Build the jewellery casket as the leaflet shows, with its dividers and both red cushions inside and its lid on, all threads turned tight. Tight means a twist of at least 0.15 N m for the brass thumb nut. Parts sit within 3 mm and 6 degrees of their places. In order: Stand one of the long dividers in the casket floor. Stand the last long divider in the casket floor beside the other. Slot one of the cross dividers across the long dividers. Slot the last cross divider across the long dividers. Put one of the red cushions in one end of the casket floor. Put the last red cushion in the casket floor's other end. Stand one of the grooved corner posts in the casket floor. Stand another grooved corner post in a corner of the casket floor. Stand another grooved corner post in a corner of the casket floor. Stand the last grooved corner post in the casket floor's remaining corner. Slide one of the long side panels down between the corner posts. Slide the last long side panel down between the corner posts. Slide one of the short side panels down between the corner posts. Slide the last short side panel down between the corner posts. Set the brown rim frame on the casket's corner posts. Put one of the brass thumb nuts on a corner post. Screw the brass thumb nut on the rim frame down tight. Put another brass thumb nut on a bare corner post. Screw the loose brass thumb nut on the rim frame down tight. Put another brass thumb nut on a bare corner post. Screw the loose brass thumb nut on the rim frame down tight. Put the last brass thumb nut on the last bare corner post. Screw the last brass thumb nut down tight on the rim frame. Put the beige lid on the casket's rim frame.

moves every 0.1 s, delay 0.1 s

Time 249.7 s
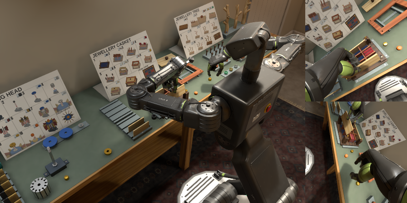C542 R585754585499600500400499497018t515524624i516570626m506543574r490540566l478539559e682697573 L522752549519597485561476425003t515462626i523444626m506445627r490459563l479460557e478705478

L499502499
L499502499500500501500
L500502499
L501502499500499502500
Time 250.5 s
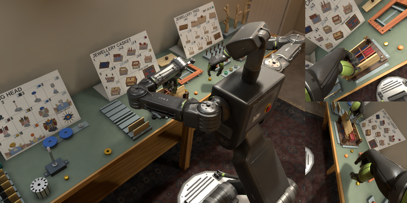C542 R585754585499600500400499497018t515524624i516570626m506543574r490540566l478539559e682697573 L521753549517597485562477425003t515462626i523444626m506445627r490459563l479460557e478705479

hold
hold
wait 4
L500498498
L500494498
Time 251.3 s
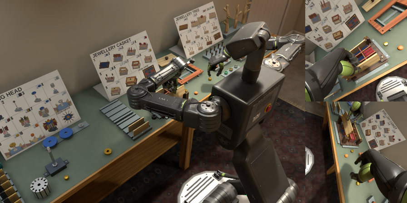C542 R585754585499600500400499497018t515524624i516570626m506543574r490540566l478539559e682697573 L521753549517597485562477425003t515462626i523444626m506445627r490459563l479460557e478705479

L500493498501500499500
L501494498502500498500
L501497498
hold
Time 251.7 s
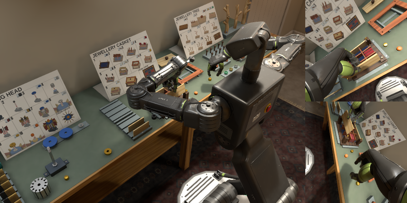C542 R585754585499600500400499497018t515524624i516570626m506543574r490540566l478539559e682697573 L522750549519597486561478424003t515462626i523444626m506445627r490459563l479460557e478704478

L500500499
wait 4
L500502499
L500504499500500499500
L500506500
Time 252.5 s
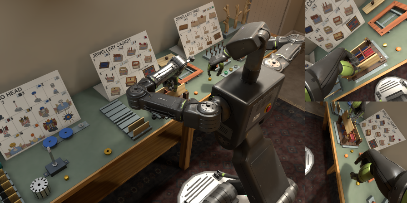C542 R585754585499600500400499497018t515524624i516570626m506543574r490540566l478539559e682697573 L522751549519597486561477424003t515462626i523444626m506445627r490459563l479460557e478705478

L500506500
L500505499
L499503499500501500500
L499502499
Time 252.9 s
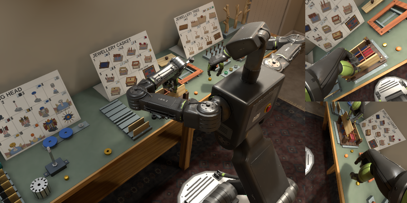C542 R585754585499600500400499497018t515524624i516570626m506543574r490540566l478539559e682697573 L522752550519597486561477424003t515462626i523444626m506445627r490459563l479460557e478706478

L499502499500501500500
hold
L499502499500500501500
L500502499
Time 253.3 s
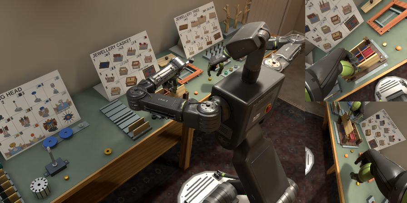C542 R585754585499600500400499497018t515524624i516570626m506543574r490540566l478539559e682697573 L521753550519597485560477424003t515462626i523444626m506445627r490459563l479460557e478706478

L501501499500499502500
L501501498501499502500
L502500498502499503500
L502501496504499504500
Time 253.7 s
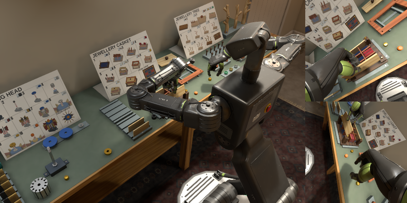C542 R585754585499600500400499497018t515524624i516570626m506543574r490540566l478539559e682697573 L522753550516598487562480424003t515462626i523444626m506445627r490459563l479460557e478706479

L504501495506500505500
L505502493507500507500
L505503493508500507500
L505503494508500507500
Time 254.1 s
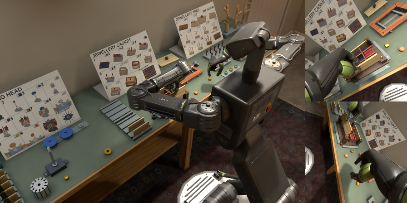C542 R585754585499600500400499497018t515524624i516570626m506543574r490540566l478539559e682697573 L523754548507600497564494423003t515462626i523444626m506445627r490459563l479460557e478706479

L503504495506500506500
L502503496504501504500
L501504497
L500505498
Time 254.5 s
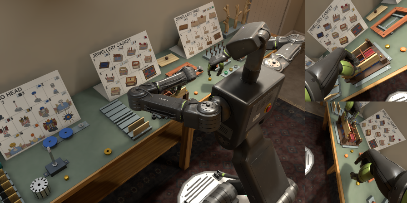C542 R585754585499600500400499497018t515524624i516570626m506543574r490540566l478539559e682697573 L524755547500600503563503422003t515462626i523444626m506445627r490459563l479460557e479708479

L500505499
hold
hold
hold
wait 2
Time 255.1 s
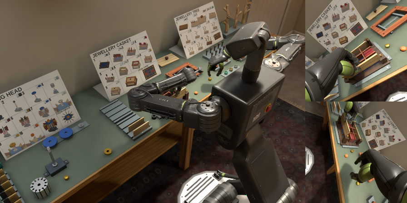C542 R585754585499600500400499497018t515524624i516570626m506543574r490540566l478539559e682697573 L524756547500600503563502422003t515462626i523444626m506445627r490459563l479460557e479708479

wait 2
L500509498e501500501
L500517498e501505500
L500520499501499500500e502507501
L500519499
